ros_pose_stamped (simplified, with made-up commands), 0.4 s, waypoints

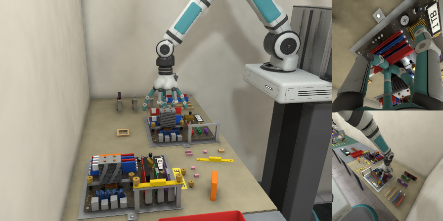R 547 -8 871, 0 12 -99, 2 99 12, 5, tips 0 -10 132, 90 -29 145, 7 9 133, -7 9 133, -89 -29 145. Base. Camera 760 1122 1332, -17 -91 -38, -98 18 1
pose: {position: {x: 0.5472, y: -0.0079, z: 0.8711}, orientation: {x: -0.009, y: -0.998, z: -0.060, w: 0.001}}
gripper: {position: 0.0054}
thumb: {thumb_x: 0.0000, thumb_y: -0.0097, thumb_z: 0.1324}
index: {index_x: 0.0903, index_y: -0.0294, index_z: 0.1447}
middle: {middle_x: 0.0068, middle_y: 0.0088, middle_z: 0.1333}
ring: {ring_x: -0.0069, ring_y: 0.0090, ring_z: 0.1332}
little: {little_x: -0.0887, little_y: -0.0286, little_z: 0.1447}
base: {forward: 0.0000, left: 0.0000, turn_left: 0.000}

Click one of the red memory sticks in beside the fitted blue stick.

pose: {position: {x: 0.5492, y: -0.0062, z: 0.8587}, orientation: {x: -0.009, y: -0.998, z: -0.061, w: -0.002}}
gripper: {position: 0.0000}
thumb: {thumb_x: 0.0000, thumb_y: -0.0055, thumb_z: 0.1294}
index: {index_x: 0.0900, index_y: -0.0294, index_z: 0.1449}
middle: {middle_x: 0.0037, middle_y: 0.0049, middle_z: 0.1294}
ring: {ring_x: -0.0038, ring_y: 0.0050, ring_z: 0.1293}
little: {little_x: -0.0888, little_y: -0.0285, little_z: 0.1446}
base: {forward: -0.0001, left: 0.0000, turn_left: 0.000}
